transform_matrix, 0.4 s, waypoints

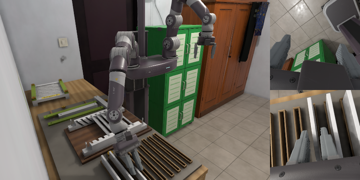R 560 -511 55, 64 0 -77, 0 -100 0, 24. L 327 209 354, 0 0 -100, -71 -70 0, 94. Base. Camera 948 -782 592, -75 53 -39, 58 81 -2
right matrix: 0.767 0.000 0.642 0.560 -0.002 -1.000 0.003 -0.511 0.642 -0.004 -0.767 0.055; gripper: 0.024
left matrix: 0.704 -0.710 -0.001 0.327 -0.710 -0.704 -0.002 0.209 0.001 0.002 -1.000 0.354; gripper: 0.094
base: 0.000 0.000 0.000

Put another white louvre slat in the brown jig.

right matrix: 0.767 0.000 0.642 0.560 0.003 -1.000 -0.003 -0.511 0.642 0.004 -0.767 0.055; gripper: 0.000
left matrix: 0.704 -0.711 0.000 0.327 -0.711 -0.704 -0.002 0.209 0.002 0.001 -1.000 0.354
